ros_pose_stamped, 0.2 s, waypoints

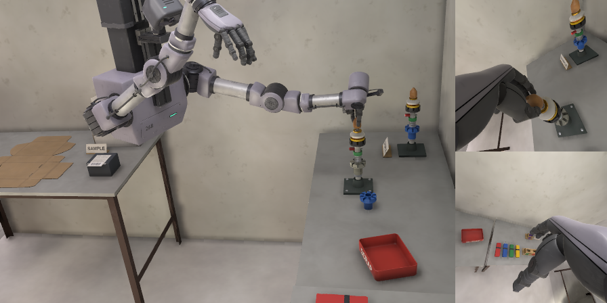R 607 -156 1542, 0 0 -100, 100 0 0, 96, tips 15 -12 123, 26 105 124, 5 106 125, -16 106 122, -40 102 103. L 571 577 1050, 0 0 -100, 64 -76 0, 25, tips 15 -27 125, 22 -67 126, 5 -66 125, -12 -42 57, -28 -40 52. Base. Camera 1471 -1135 1912, -62 65 -44, 76 64 -13
right_pose: {position: {x: 0.6074, y: -0.1559, z: 1.5415}, orientation: {x: 0.707, y: 0.707, z: 0.000, w: 0.000}}
right_gripper: {position: 0.0960}
right_thumb: {thumb_x: 0.0150, thumb_y: -0.0120, thumb_z: 0.1231}
right_index: {index_x: 0.0259, index_y: 0.1054, index_z: 0.1244}
right_middle: {middle_x: 0.0050, middle_y: 0.1063, middle_z: 0.1253}
right_ring: {ring_x: -0.0161, ring_y: 0.1062, ring_z: 0.1217}
right_little: {little_x: -0.0397, little_y: 0.1020, little_z: 0.1032}
left_pose: {position: {x: 0.5711, y: 0.5775, z: 1.0497}, orientation: {x: 0.939, y: 0.343, z: -0.001, w: 0.000}}
left_gripper: {position: 0.0249}
left_thumb: {thumb_x: 0.0154, thumb_y: -0.0266, thumb_z: 0.1247}
left_index: {index_x: 0.0223, index_y: -0.0671, index_z: 0.1255}
left_middle: {middle_x: 0.0050, middle_y: -0.0658, middle_z: 0.1251}
left_ring: {ring_x: -0.0117, ring_y: -0.0424, ring_z: 0.0565}
left_little: {little_x: -0.0276, little_y: -0.0397, little_z: 0.0517}
base: {forward: 0.0000, left: 0.0000, turn_left: 0.000}

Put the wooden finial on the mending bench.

left_pose: {position: {x: 0.5710, y: 0.5778, z: 1.0493}, orientation: {x: 0.940, y: 0.342, z: -0.001, w: 0.001}}
left_gripper: {position: 0.0094}
left_thumb: {thumb_x: 0.0154, thumb_y: -0.0336, thumb_z: 0.1227}
left_index: {index_x: 0.0222, index_y: -0.0639, index_z: 0.1247}
left_middle: {middle_x: 0.0050, middle_y: -0.0636, middle_z: 0.1243}
left_ring: {ring_x: -0.0117, ring_y: -0.0416, ring_z: 0.0588}
left_little: {little_x: -0.0278, little_y: -0.0394, little_z: 0.0529}
base: {forward: 0.0001, left: 0.0002, turn_left: 0.000}
